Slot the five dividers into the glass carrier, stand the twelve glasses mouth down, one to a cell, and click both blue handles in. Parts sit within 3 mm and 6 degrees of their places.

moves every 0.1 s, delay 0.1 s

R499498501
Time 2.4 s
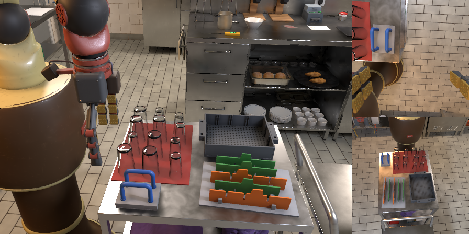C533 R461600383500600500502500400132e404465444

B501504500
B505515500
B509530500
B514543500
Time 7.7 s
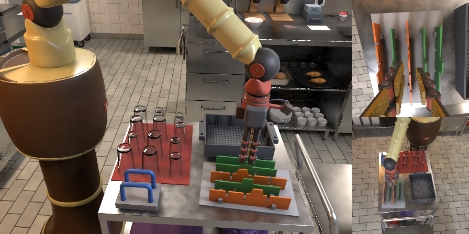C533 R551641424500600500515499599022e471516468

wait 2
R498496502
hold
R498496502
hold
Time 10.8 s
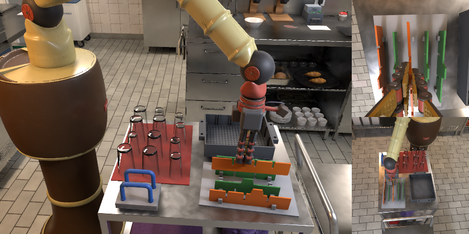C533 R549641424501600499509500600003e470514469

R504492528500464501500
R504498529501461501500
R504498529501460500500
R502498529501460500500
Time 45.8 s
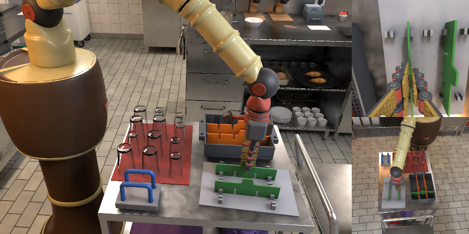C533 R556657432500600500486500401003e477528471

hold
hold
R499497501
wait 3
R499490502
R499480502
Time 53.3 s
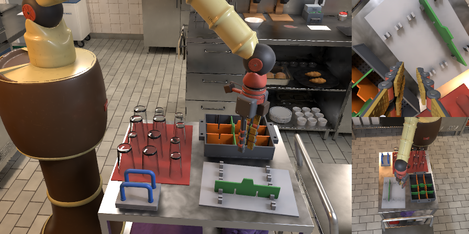C533 R553644437500600501438500422022e473514476

R500498453499468500500
R500498464499475500500
R500498474499482500500
R499498484499488499500
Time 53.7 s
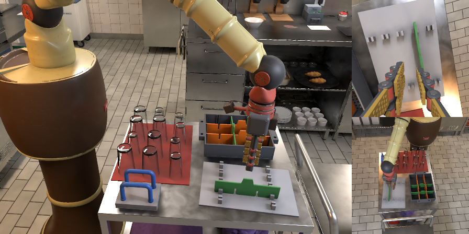C533 R553644419500600501475501403022e473522466

R498497490499492500500
R499497495499496500500
R499497498500498500500
R499498500
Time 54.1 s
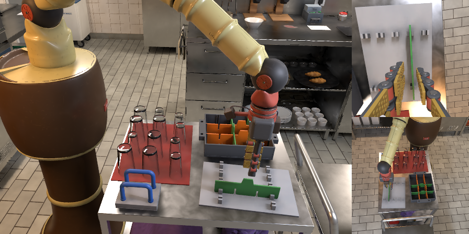C533 R553644414500600500485500401022e473525463

hold
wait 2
R499498501
R499500501
R498505500
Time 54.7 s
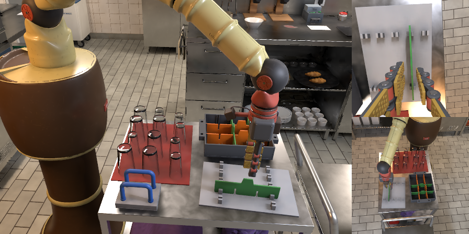C533 R553644414500600500485500401022e473525463

R497512500
R497520499499499499500
R498522500
R498519501
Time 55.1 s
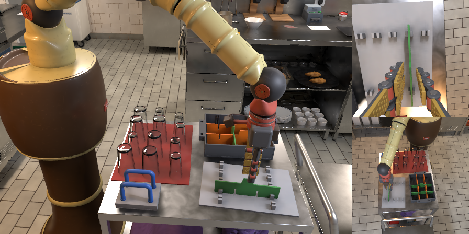C533 R553650413500600500486500401022e474528462

R499513501500500500500
R499508501
R499504501500500500478
R498502501
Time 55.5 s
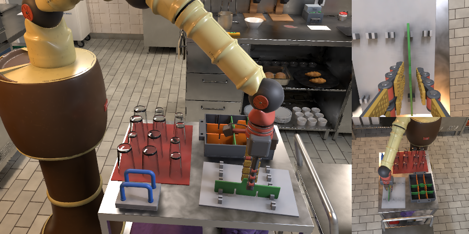C533 R553656413500600500486500401022e475533462

R498500501
hold
hold
hold
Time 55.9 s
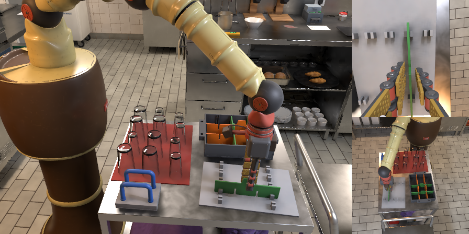C533 R553657413500600500486500401015e475534461

hold
hold
hold
hold
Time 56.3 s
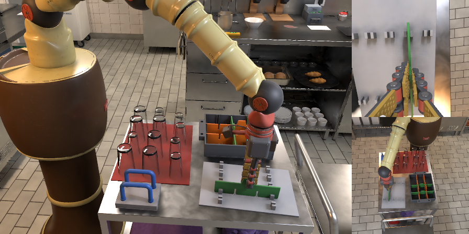C533 R553657413500600500486500401003e475534461

hold
R498498502
hold
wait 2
R499489502
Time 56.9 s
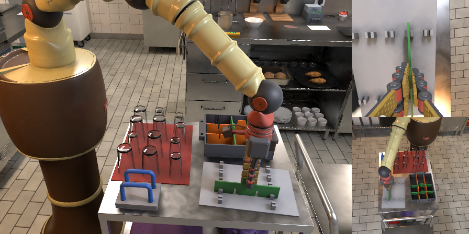C533 R553657413500600500486500401003e475534461

R499479502
R499463502500501500500
R497455506500503500500
R495458516500509500500
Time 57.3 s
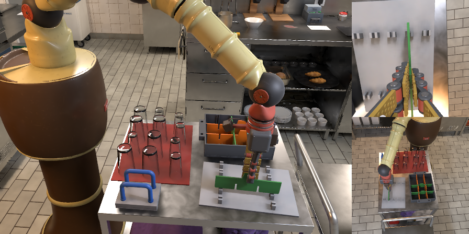C533 R553650414500600500485500401003e474528462

R493472529500517500500
R490488545500527501500
R489495557500535500500
R486499564501540500500
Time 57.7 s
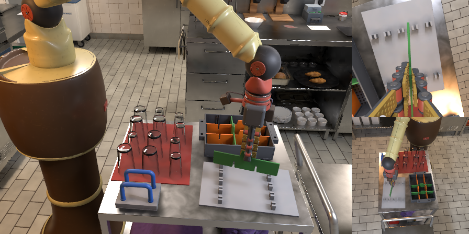C533 R551639424501600499463500407003e471515469

R485499565501541500500
R485499565501541500500
R485500565501541500500
R486500563501540500500
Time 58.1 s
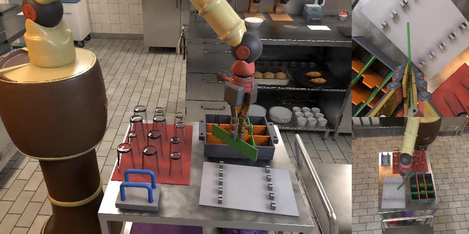C533 R546639450501600499419500442003e468504483

R487500559501538500500
R490499548501531500500
R491499537501524500500
R494500524501516500500
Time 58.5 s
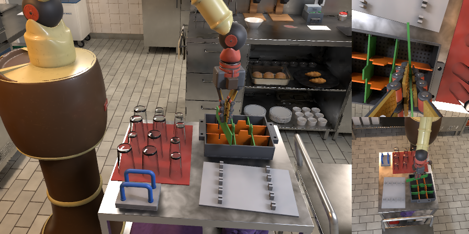C533 R541640474501600499401500490003e466498495

R495502515501510500500
R498502507501505500500
R499502503
hold
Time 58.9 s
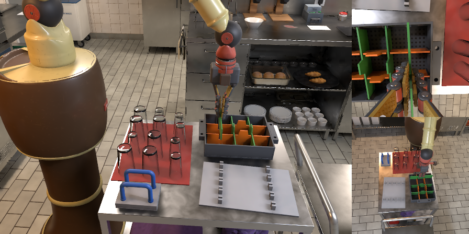C533 R539641481500600500400500507003e466497498

hold
hold
hold
hold
hold
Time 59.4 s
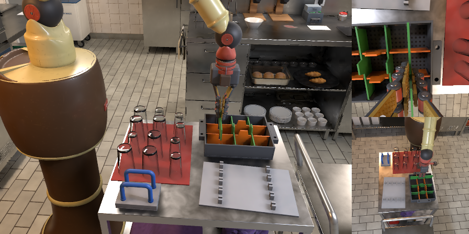C533 R539642482500600500400500507003e466497498

R499499500
hold
R499499500
hold
R499498500
hold
R499500500
R499503499500501500500
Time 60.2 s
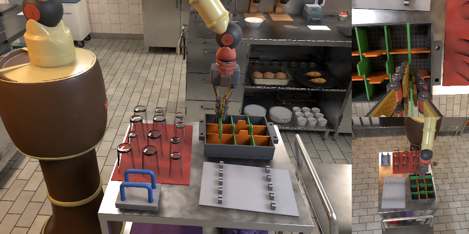C533 R539642481500600500400500507003e466497498

R499507499
R499508499
R498510500
R498510501
